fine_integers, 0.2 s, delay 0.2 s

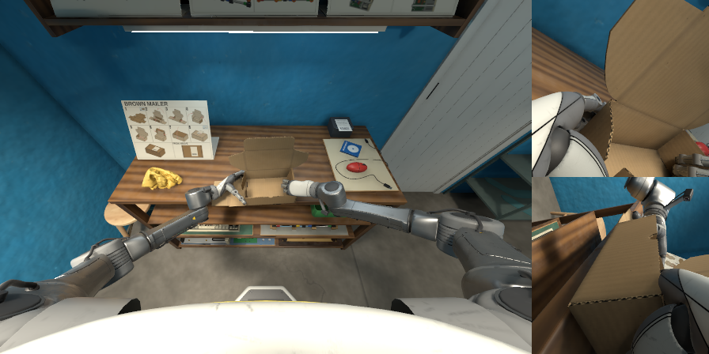R 605 -121 847, 70 9 -71, -2 99 11, 22, tips 15 32 134, 24 71 136, 6 69 136, -12 69 131. L 592 77 866, -12 -96 -27, -99 13 0, 104, tips 6 29 125, 25 -130 123, 7 -128 125, -11 -128 122. Base. Head 0 52. Camera 129 0 1543, 61 0 -79, 0 -100 0
60498,-12083,84662,263,23663,1375,2210,1545,3178,13436,2449,7123,13559,644,6894,13577,-1151,6864,13098,59244,7698,86643,12966,-14763,9901,10370,645,2898,12465,2504,-12954,12331,697,-12848,12517,-1122,-12800,12167,0,0,0,5,9124

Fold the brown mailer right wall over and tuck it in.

61348,-12384,85156,-814,23503,1728,2064,1550,3214,13438,2548,7139,13565,640,6803,13567,-1163,6839,13098,59387,7533,86661,13104,-14653,9980,10370,431,2597,12557,2476,-12751,12402,735,-12527,12549,-1103,-12529,12289,-10,-4,-2,7,9119
